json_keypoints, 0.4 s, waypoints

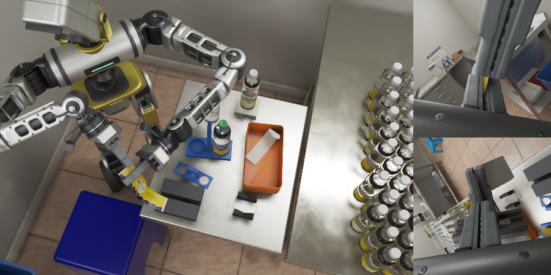R 474 -61 379, 72 26 -65, -61 -22 -76, 1. L 512 -83 355, 34 -94 0, -60 -22 -77, 2. Base. Camera 932 -62 1393, -38 20 -90, 47 88 0
{"right": {"points": [388.0, -92.1, 456.7, 480.6, -58.8, 387.2, 467.9, -63.4, 371.2]}, "left": {"points": [471.8, 29.8, 355.2, 505.8, -85.5, 346.8, 518.9, -80.8, 363.4]}, "base": [0.0, 0.0, 0.000]}

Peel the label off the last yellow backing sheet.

{"right": {"points": [388.1, -92.1, 456.6, 480.4, -58.9, 386.7, 468.3, -63.2, 371.5]}, "left": {"points": [471.8, 29.7, 355.4, 506.1, -85.4, 347.4, 518.5, -81.0, 363.1]}}
